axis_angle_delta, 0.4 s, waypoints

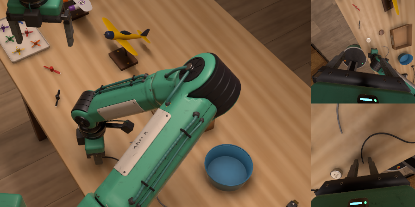R 472 -207 21, 1 0 -100, -98 -19 -1, 30. L 569 -102 364, 0 0 -100, 0 -100 0, 110. Camera -232 -430 1173, 61 5 -79, 7 -100 -1

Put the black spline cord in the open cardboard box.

right position: 0.0 -0.1 -1.3
left position: 0.0 0.0 0.0; rotation: -0.70 -0.71 0.07 0.1
